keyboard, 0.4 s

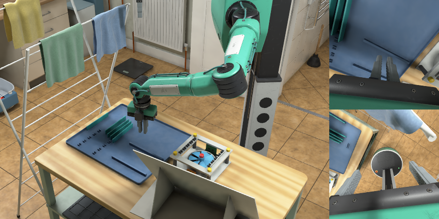R -110 721 1817, 0 100 0, -6 0 100, 110. L -83 1047 1337, 0 100 0, 95 0 -32, 11. Base. Camera 2018, 0 58 82, 100 -1 0

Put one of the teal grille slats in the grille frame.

L> a76 f4 w56 e11
